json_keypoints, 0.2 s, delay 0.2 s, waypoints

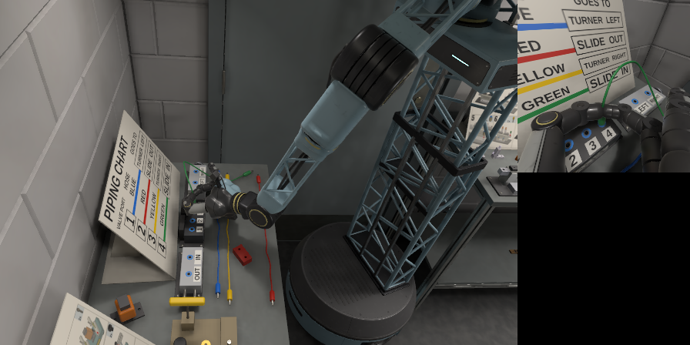R 762 -74 86, 53 -75 -40, -81 -58 2, 0, tips 0 -11 156, 30 112 167, 0 5 158, -30 118 162. Camera 958 721 955, -34 -65 -68, -92 38 9
{"arm": {"points": [699.1, 16.3, 133.6, 770.4, -67.9, 85.6, 754.1, -79.5, 85.9], "thumb": [0.0, -10.6, 156.4], "index": [30.3, 112.1, 167.4], "middle": [0.0, 4.7, 158.0], "ring": [-30.3, 118.2, 162.2]}}

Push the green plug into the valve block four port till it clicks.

{"arm": {"points": [698.2, 16.2, 119.4, 769.5, -67.5, 70.3, 752.8, -79.4, 70.5], "thumb": [0.0, 5.2, 146.4], "index": [30.3, 104.2, 172.3], "middle": [0.0, -19.3, 140.7], "ring": [-30.3, 105.0, 171.0]}}
